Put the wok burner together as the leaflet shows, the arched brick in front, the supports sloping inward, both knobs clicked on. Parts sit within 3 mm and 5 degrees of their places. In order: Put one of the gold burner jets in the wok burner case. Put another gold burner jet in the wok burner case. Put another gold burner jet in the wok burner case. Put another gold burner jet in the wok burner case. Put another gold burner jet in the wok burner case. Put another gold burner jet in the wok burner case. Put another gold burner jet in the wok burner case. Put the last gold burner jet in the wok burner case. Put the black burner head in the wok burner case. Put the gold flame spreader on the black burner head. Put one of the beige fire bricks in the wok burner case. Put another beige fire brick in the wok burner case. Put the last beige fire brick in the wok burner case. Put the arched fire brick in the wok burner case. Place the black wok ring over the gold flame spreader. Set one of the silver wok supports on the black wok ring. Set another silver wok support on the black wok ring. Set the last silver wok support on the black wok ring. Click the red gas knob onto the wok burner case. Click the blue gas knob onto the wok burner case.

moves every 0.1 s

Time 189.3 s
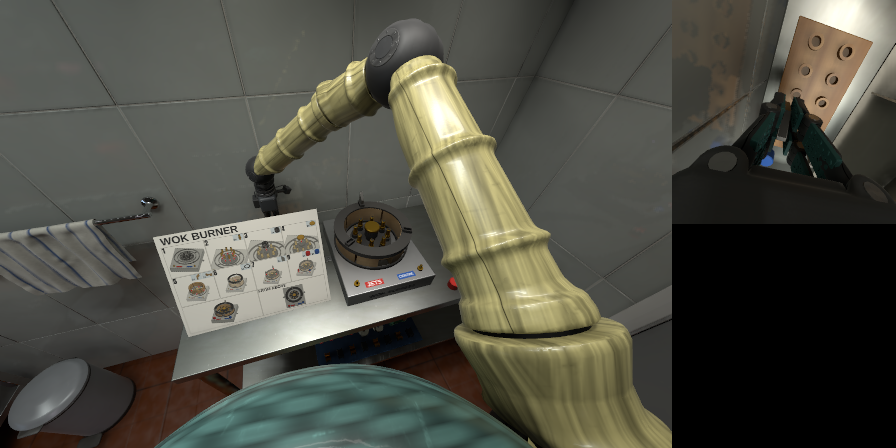C544 R447645407498600507529507405009e528516355

R559479516e550482499
R561479517e551484498
R562479517e552485496
R561479515e551487494
R560479507e550484490
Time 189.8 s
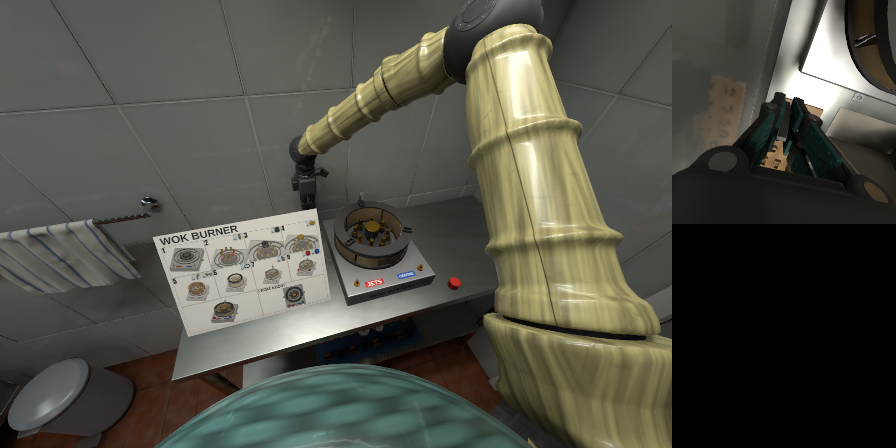C544 R477635415498600506529507404009e557507353

R557479494e549480484
R551479477500496500500e550477478
R541479460500488502500e555478474
R532479449500481504500e557481471
R527479444501478504500e559485469
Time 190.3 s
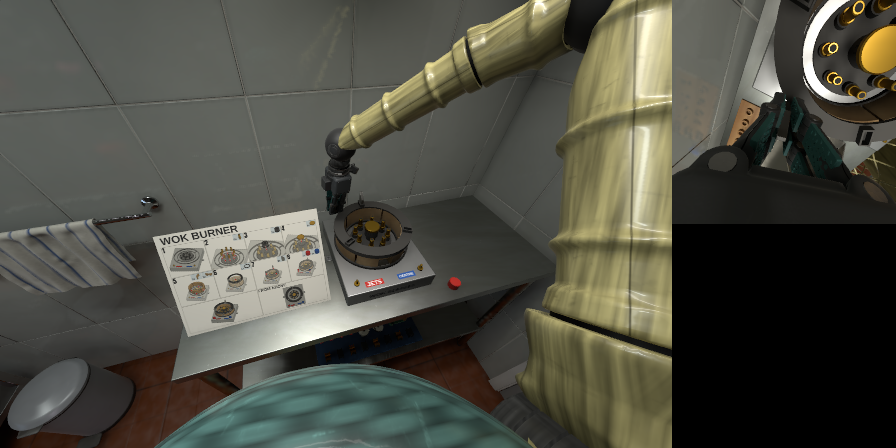C544 R502624400493600507543509410009e586496341

R525480443501479504500e558491470
R523483444501479504500e557496470
R520491450500483503500e546500475
R517502459500489502500e532501482
R511510472499495501500e516501491
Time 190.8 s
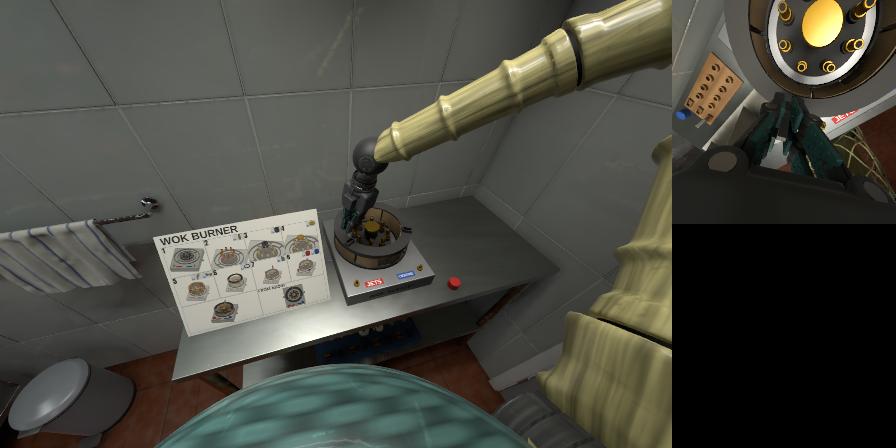C543 R514619372484598506569516430009e612493326

R505514486499498500500e503502500
R501513495e497503504
R500509498
R500505499
hold
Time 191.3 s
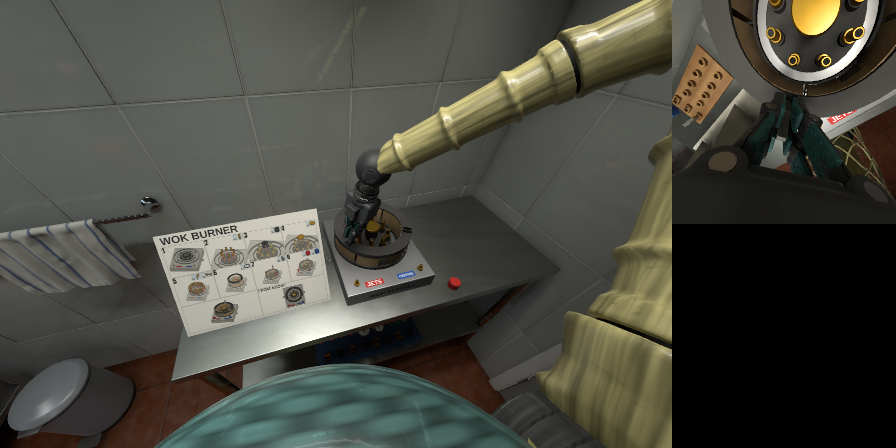C544 R516623369484599505570515430009e612494327

hold
R499499500
hold
R499499500
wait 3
R499501499
R497501499
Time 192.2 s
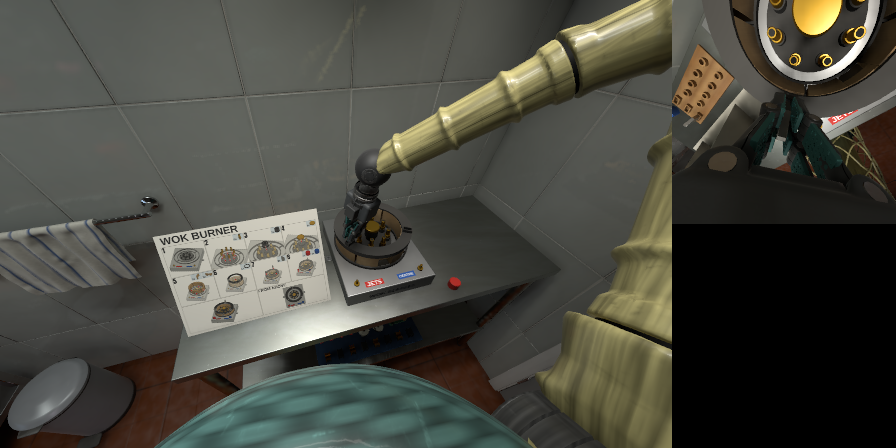C544 R515623369484599505570515430009e611494327

R497502500
R498502500
R499502500
R499502500
R500503500
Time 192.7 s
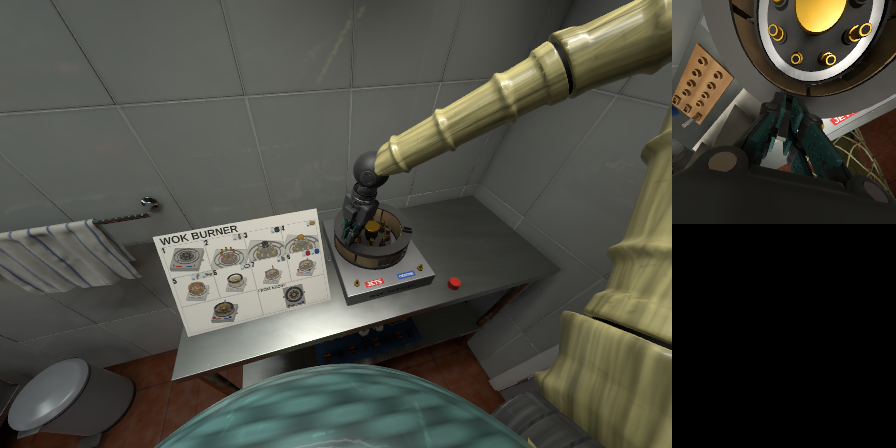C544 R514625369484599505570515430009e610494328

hold
R501501500500500499500
R502502500500500498500
R500503500498500494500
R498503500497500491500e476496510
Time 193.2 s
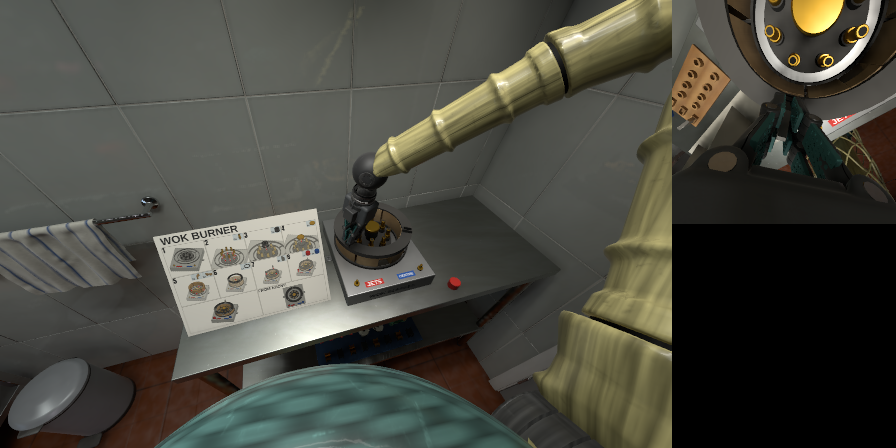C543 R515626369488599504570512430009e607493329

R496504501497500490500
R496504501498500491500
R498504501499500495500
R499503501
R500502501
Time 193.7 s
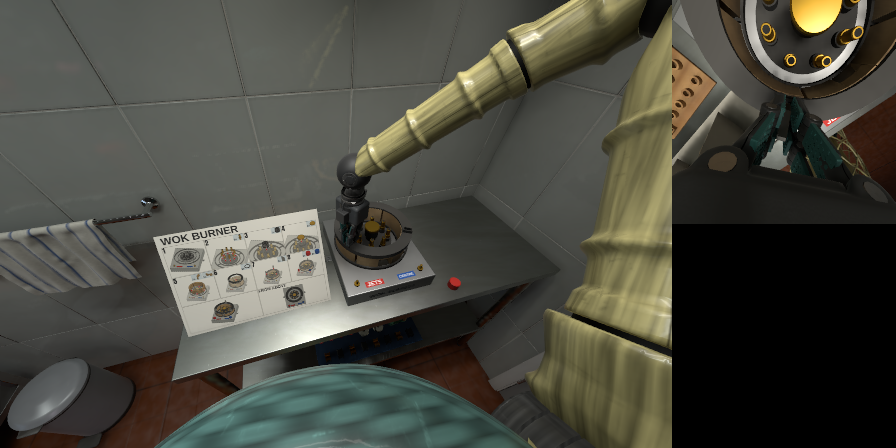C544 R514628370500600500571500430009e597491333

R499501501500500500500
hold
hold
R499500500501500500515
hold
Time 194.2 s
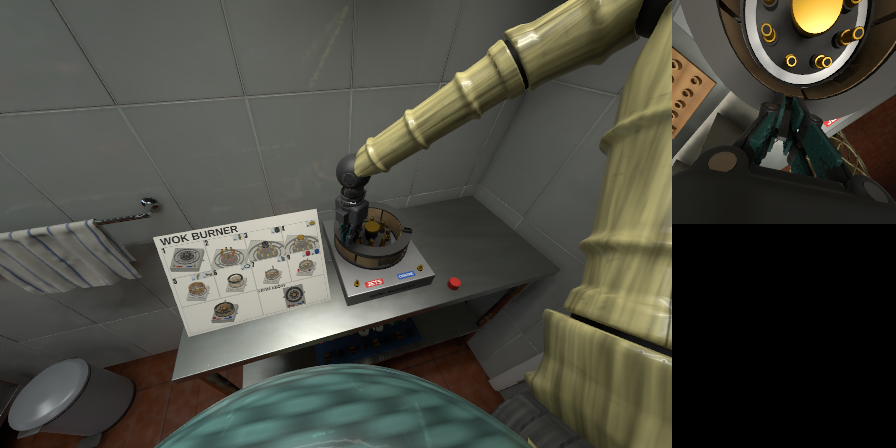C544 R514629370500600500571500430016e595491333

R500500500
hold
R500495500
R500487499e509499494
R500478499e512496490
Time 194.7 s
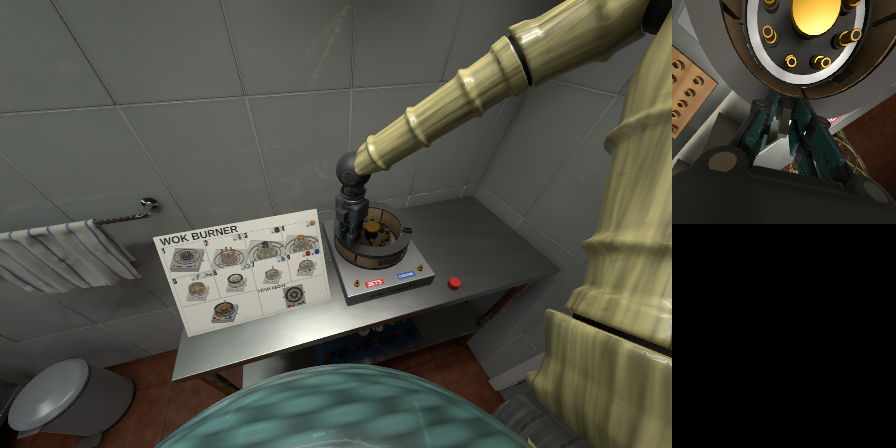C544 R514626370500600501571500430025e597490332

R500471500
R496471506499501500500
R491476516499504500500
R486487529500511500500e487501507
R480499541500522500500e472504516
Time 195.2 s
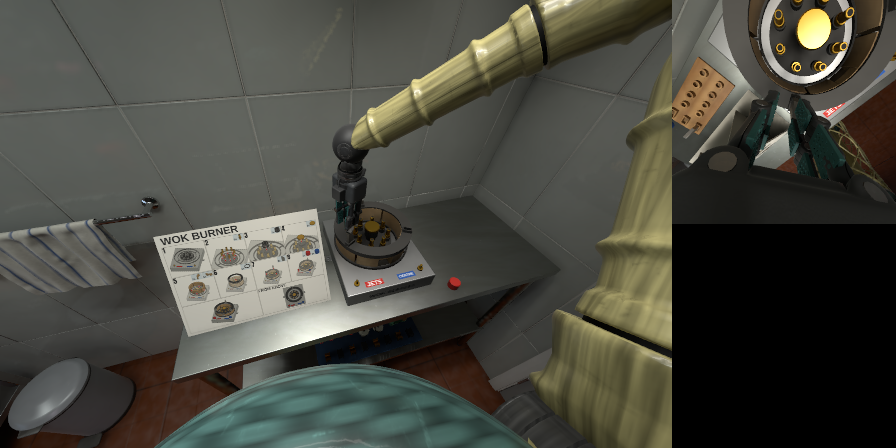C543 R511613377500600500566500424025e597488329

R475509546500529500500e458505522
R470515546500530500500e451507524
R461518536500523500500e449511524
R452519521e450514522
R445520506501503501500e449513519
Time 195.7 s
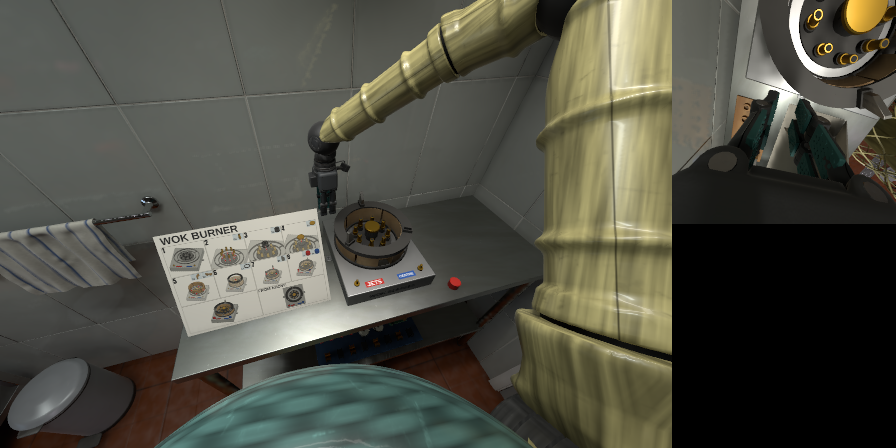C544 R492621397501600499529499404025e572493341

R442520493e449510513
R441520485e448509510
R439520482e447511507
R440521482e447513506
R442521483e449515504
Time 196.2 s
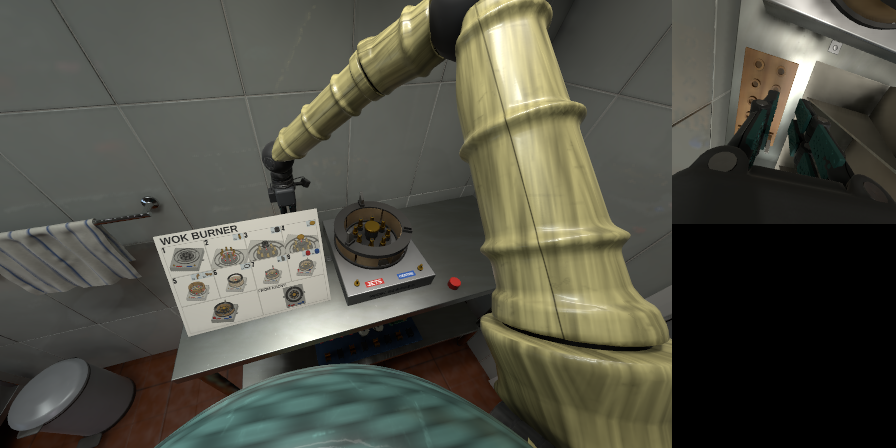C544 R461632391500600499528499404025e544499347

R443520483e450516503
R444519483e452517501
R450518485e457517500
R461518488e466515499
R474516492e476513500
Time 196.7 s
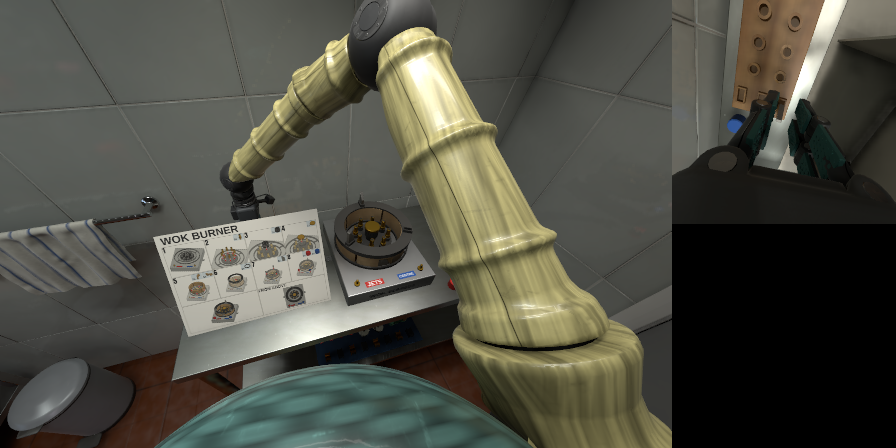C544 R435641384500600500528499404025e520509348

R486514495e486510501
R494511497e492507502
R497508498e496504501
R499504500e498503501
R501502500e501501501
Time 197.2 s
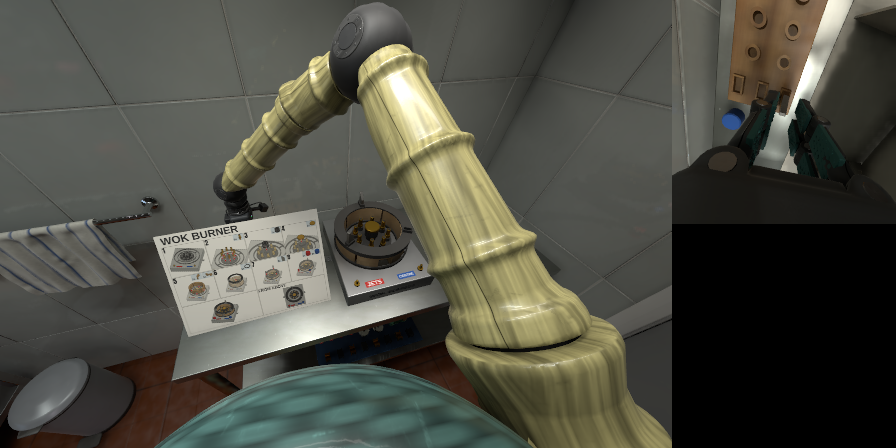C544 R429647382500600500529500404025e515512348

hold
hold
hold
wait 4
R500505500
R500512500
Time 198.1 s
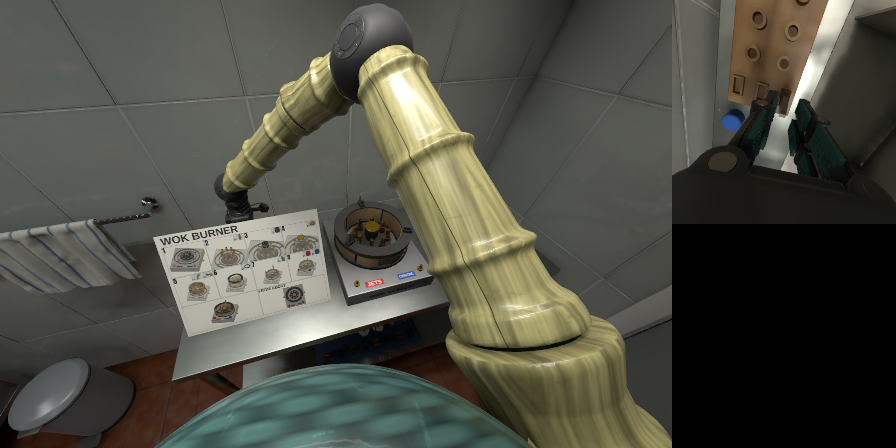C544 R429648382500600500529500404025e515513349

R500517500
R500519500
R500519500e494512504
R499517500e495511504
R500512500e496508503
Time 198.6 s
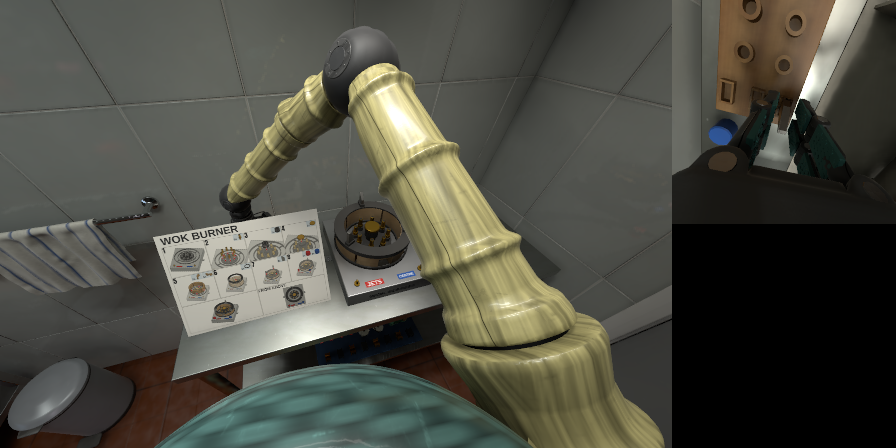C544 R429658382500600500529500404025e511519351

R500507500e498504501
Re499502500
hold
hold
R500500500
R500500500500500500476
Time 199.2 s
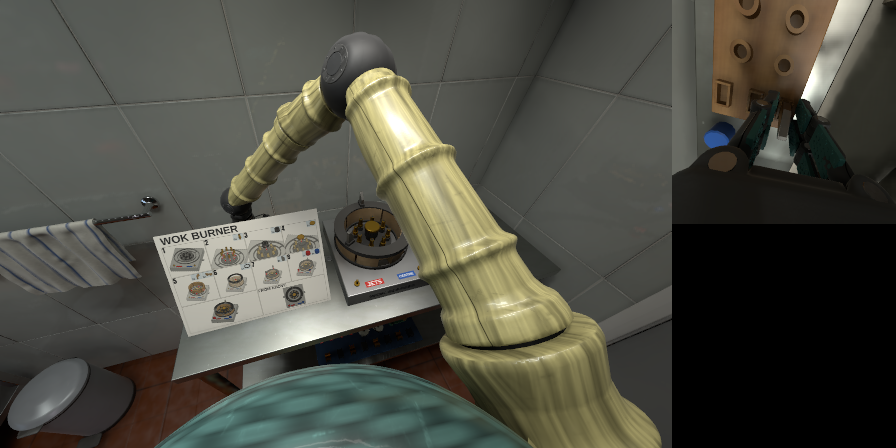C544 R429660382500600500529500404025e511520351

hold
hold
hold
R500499500
R500492500
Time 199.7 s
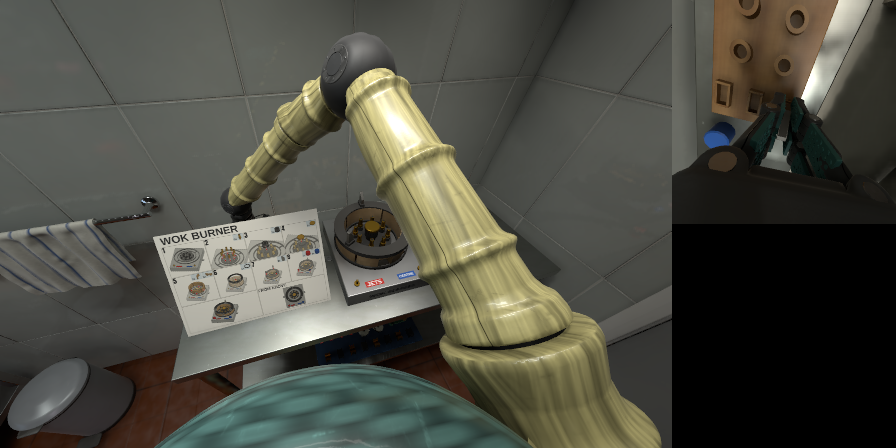C544 R429660382500600500529500404009e511520351

R501483500
R505471501e513483496
R512463502e521478496
R526458507e533472495
R540459511e543472496
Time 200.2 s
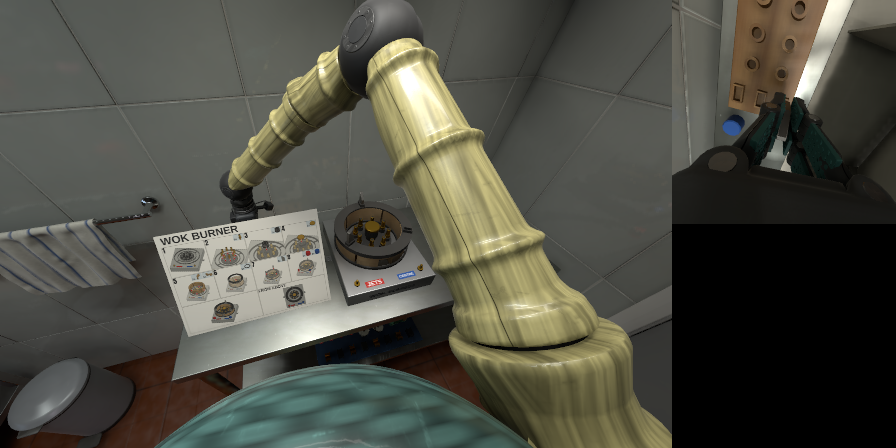C544 R435644384499600501529501404009e520509348

R551465514e550475497
R557473516e552479498
R561480517e553484498
R563485517e553488498
R564488518500500499500e552491497
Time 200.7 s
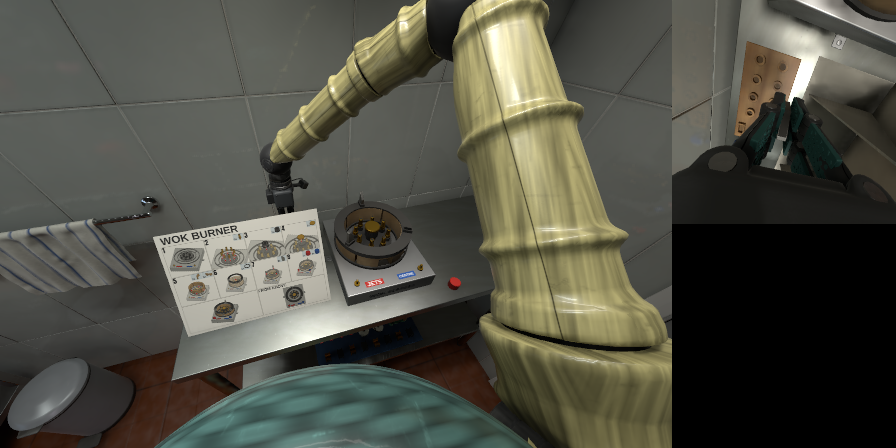C544 R465630392499600500528500404009e549498346

R564490518e551494496
R564492515e551495494
R562493512500499499500e550496492
R556494506500495499500e547499492
R547494502499488499500e544502492
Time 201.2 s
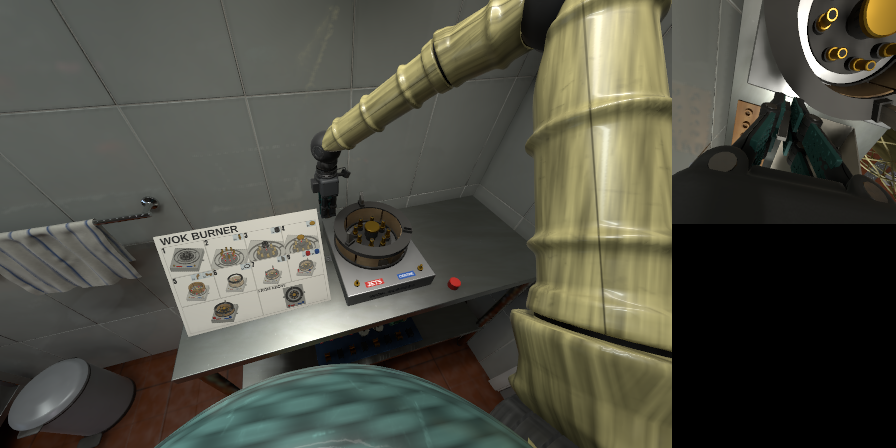C544 R498626399499600500532500405009e577496343

R537496498498479499500e540507495
R529496497498471499500e538512498
R526497496498466499500e538514499
R525497495498466500500e536515498
R524497494497466501500e535516496
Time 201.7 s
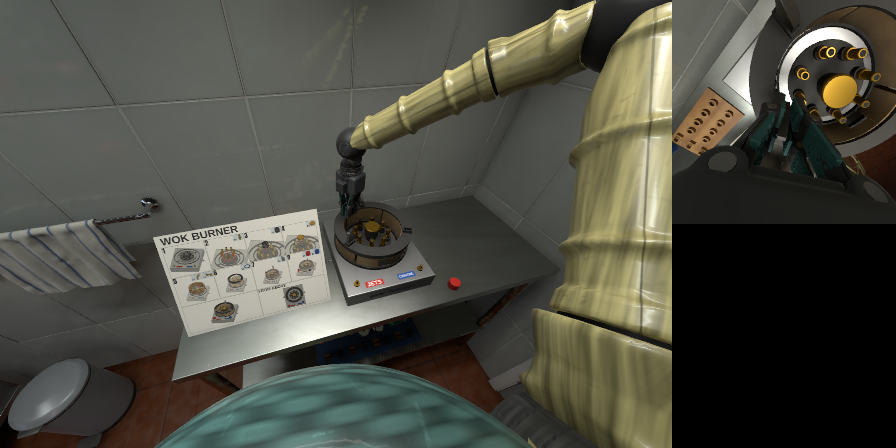C544 R515624397501600497575498434009e598502341

R524497493497467501500e534516495
R524497493497466501500e533516495
R525496494498466501500e532515494
R525497494498466501500e531516493
R524497493497467502500e529516492
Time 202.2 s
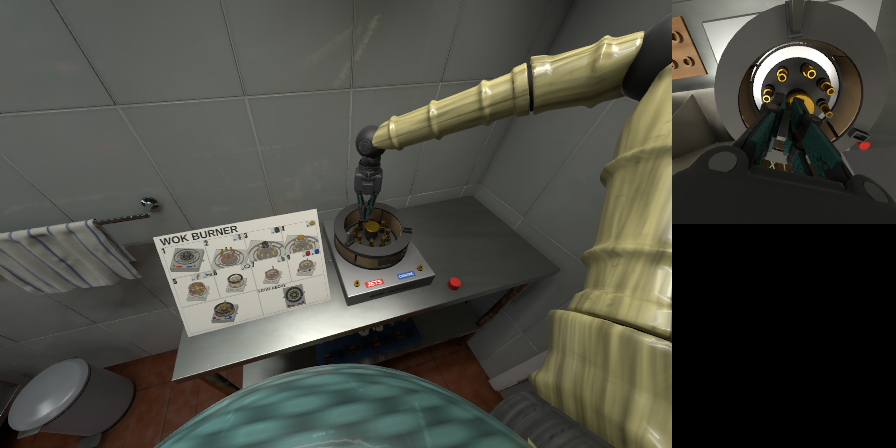C544 R529623394501600493600498493009e616510337

R524497493497467502500e528516491
R524496493497467502500e526515491
R524497493497466502500e526515490
R524497494497466503500e525516490
R524497493497467503500e525516489
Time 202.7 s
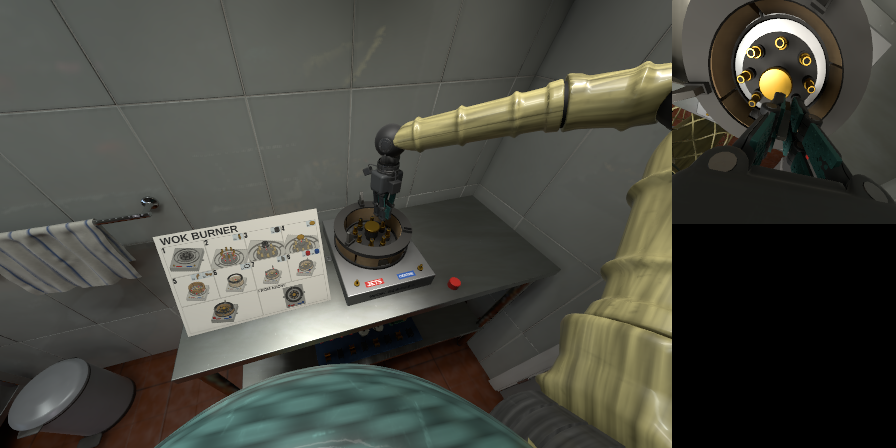C544 R542621390502599489585504553009e632519332

R524496493497467503500e524515488
R524497493497466503500e522515488
R524497493496467504500e521515488
R526498493496470504500e522515486
R527500493497475503500e522514485
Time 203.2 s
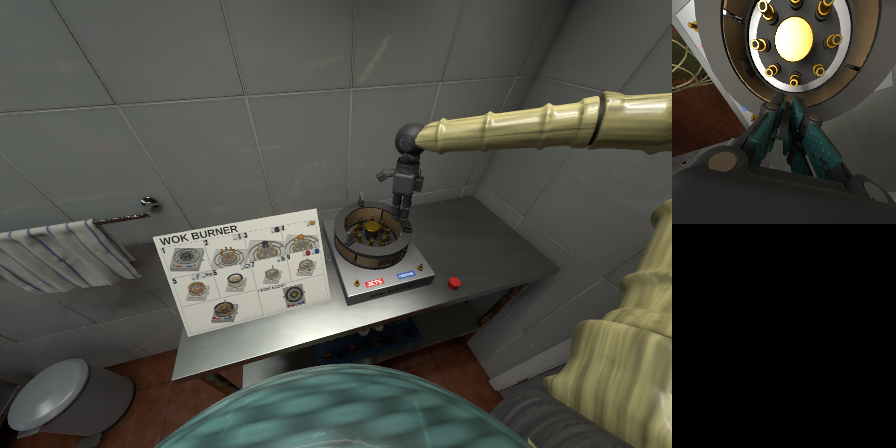C544 R556619386503599484538514591009e645527324

R521504494499485501500
R512508496
R504508498
R500506500500500500500
hold
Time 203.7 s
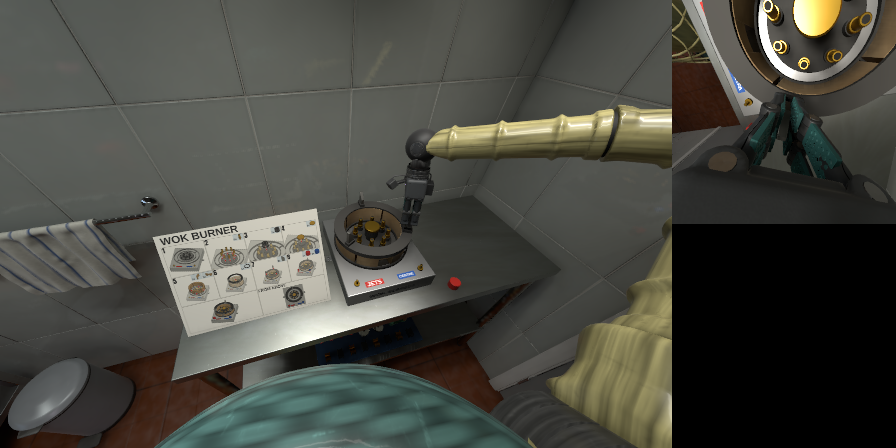C544 R562623384504599484526515596009e649531321

R500500499
hold
hold
hold
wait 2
R500501499
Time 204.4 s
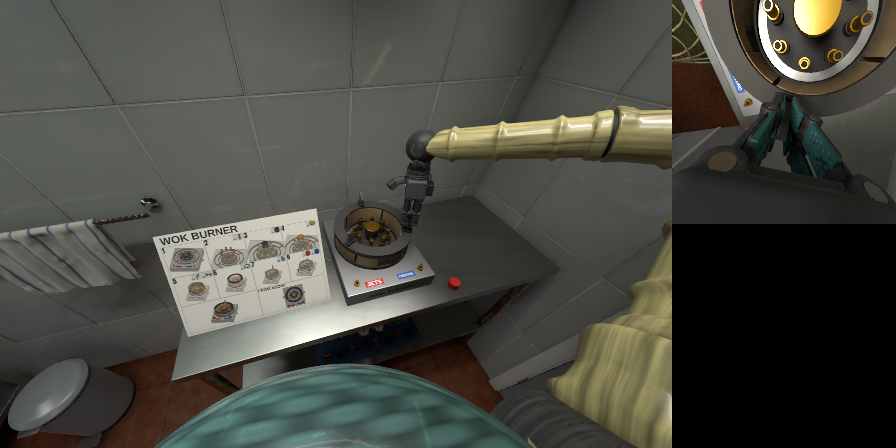C544 R562623384504599484526515596009e650531321

R500502498
R500502497
R499502497
R499502499
R499503500
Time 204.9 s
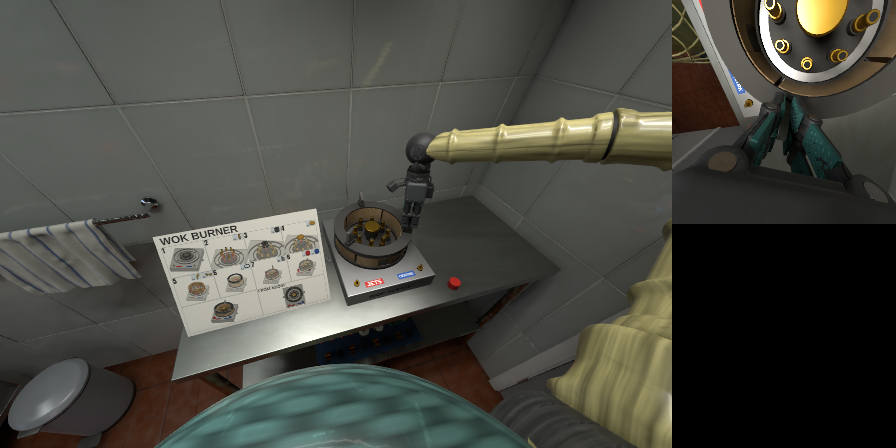C544 R562625384504599484526515596009e650532321

hold
R500502500
R499502501501500500500
R498502502502500500500
R499503500506500501500
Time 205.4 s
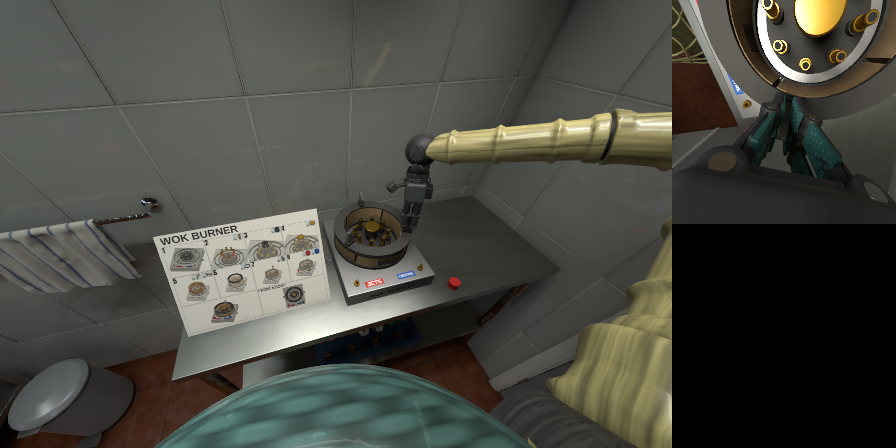C543 R562625384504599485525514596009e650532322

R500504499510500502500
R500504497511500503500e515510486
R500503497509500503500
R500504499
R499504500
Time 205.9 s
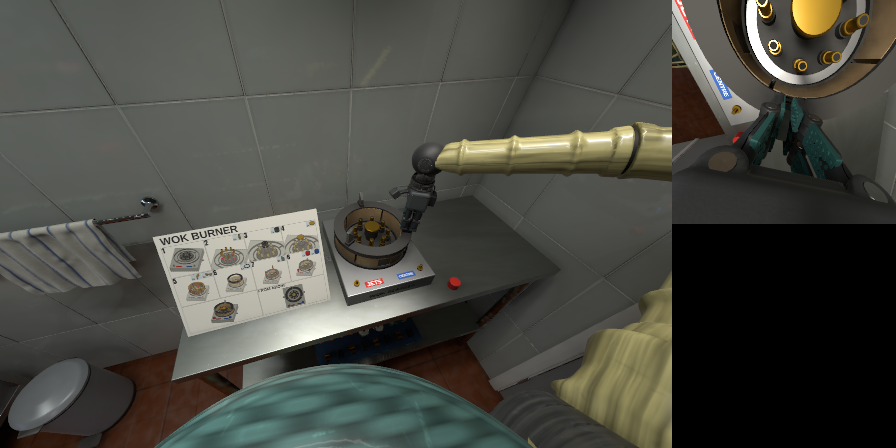C544 R562628383500600500525500597009e656535316

R500502500
hold
hold
R499501499500500500540
R499501500500500500540
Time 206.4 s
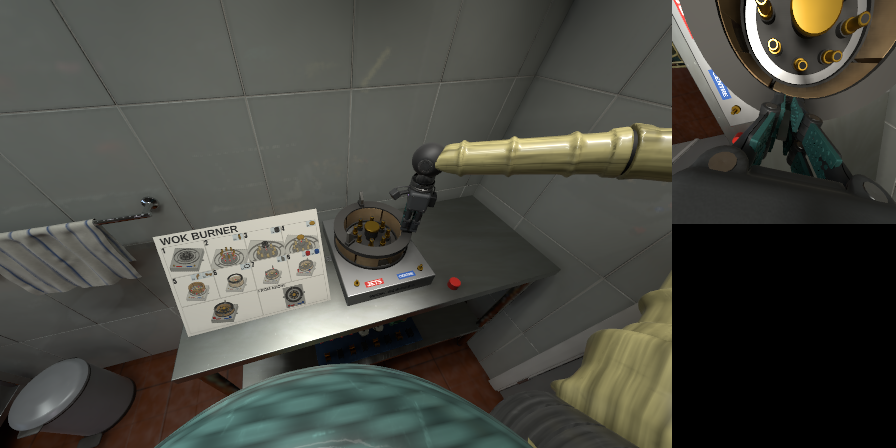C544 R563628383500600500525500597012e656535316

R499500500500500500540
hold
hold
hold
R500495500
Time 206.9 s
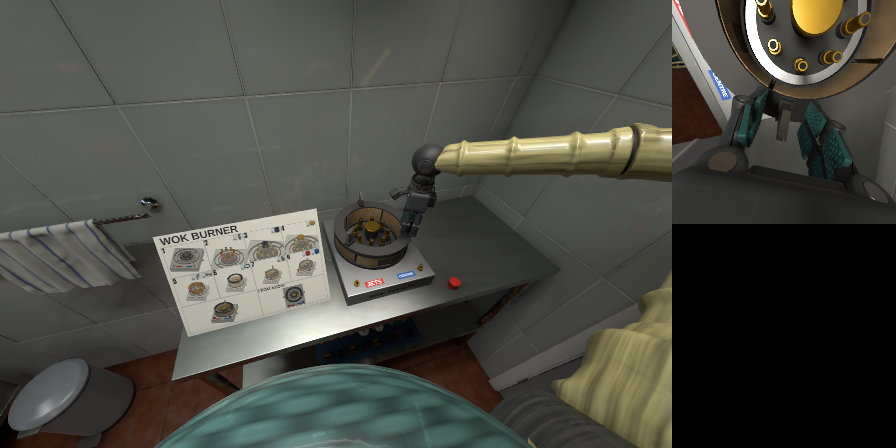C544 R563628383499600500525500597052e656535316

R500487499
R500478499
R500471499e502493493
R505471495e508497487
R515478487e516505479
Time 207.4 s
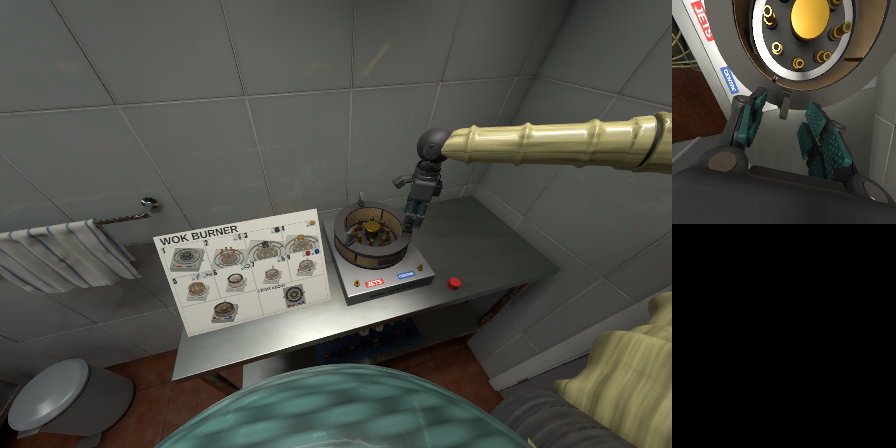C544 R564617382499600500525500597052e658533311

R529489477e527518467
R541501468e536532456
R545511464500500499500e538546452
R543515466
R540520468
